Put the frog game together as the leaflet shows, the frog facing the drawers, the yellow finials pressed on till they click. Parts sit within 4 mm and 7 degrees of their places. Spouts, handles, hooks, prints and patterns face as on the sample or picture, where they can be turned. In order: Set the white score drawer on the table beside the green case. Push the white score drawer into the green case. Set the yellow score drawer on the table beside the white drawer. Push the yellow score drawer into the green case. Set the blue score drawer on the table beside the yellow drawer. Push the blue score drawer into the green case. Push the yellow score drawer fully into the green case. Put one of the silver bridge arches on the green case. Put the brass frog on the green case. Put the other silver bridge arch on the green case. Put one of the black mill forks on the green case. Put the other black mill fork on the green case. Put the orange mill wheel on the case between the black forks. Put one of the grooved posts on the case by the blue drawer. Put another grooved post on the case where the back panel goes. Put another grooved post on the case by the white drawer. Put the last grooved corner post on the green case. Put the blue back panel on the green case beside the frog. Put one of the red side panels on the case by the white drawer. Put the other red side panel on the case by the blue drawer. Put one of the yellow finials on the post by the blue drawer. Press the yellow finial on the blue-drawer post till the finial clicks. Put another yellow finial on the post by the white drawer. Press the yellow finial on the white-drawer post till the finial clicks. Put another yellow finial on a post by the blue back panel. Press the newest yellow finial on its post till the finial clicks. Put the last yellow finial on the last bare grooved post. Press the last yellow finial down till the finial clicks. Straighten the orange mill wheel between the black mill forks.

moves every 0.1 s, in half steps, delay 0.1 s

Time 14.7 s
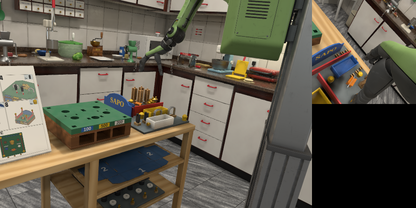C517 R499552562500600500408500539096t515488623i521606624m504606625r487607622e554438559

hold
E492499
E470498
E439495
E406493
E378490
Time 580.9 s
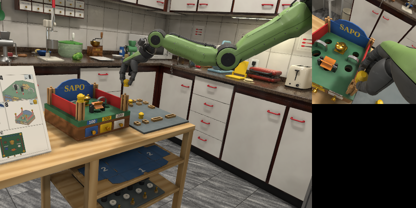C517 R475556508490598481425505566018t515529624i524562626m507561626r490543556e572517492

R500450500e498456500
R500448500e498456500
R500452500e500456500
R500456500e500456500
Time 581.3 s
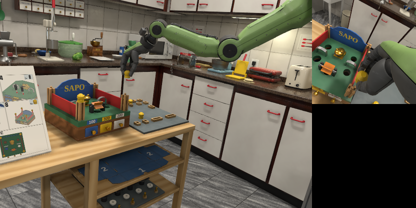C517 R475546508490598481425505566018t515529624i524562626m507561626r490543556e572508492

R500458500e500458500
R500460498e500460500
R500466498e500460500
R500476498e502464498
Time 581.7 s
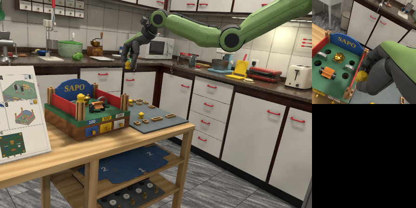C517 R475537508490598481425505566018t515529624i524562626m507561626r490543556e572499492

hold
hold
Ri498489496m499494497
hold
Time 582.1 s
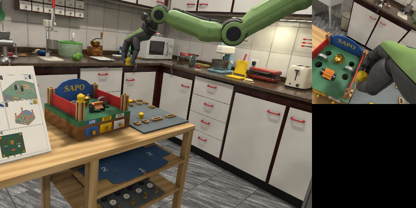C517 R476534508490598481425505566018t515529624i524562626m507561626r490543556e572495492

hold
R500526500498502502500
R500558500
R502580500496502502500
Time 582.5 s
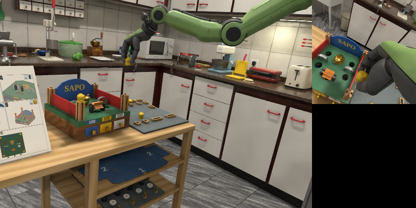C517 R475536508489597480425505566018t515529624i524562626m506561625r490543556e572495492

R500582500496504502500
R500578500496502502500
R500568500500498502500
R500552500500496500500
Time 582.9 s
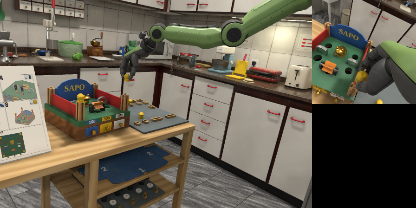C517 R475553508488597478426507567018t515529624i524562626m506561625r490543556e572495491

R502536500
R500522500500498500500
R502518500
hold
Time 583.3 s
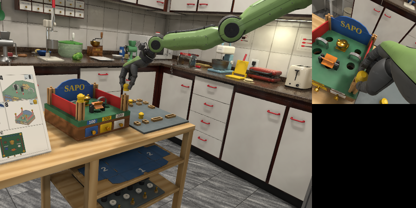C517 R475562508489597477425507565018t515529624i524562626m506561625r490543556e569491490

hold
hold
hold
R498504500502498500500
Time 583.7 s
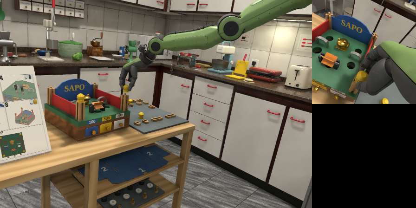C517 R475563508489597477425506565018t515529624i524562626m506561625r490543556e568491490

R498508500
R498508498500498500500
R498506498500498500500
R500504500
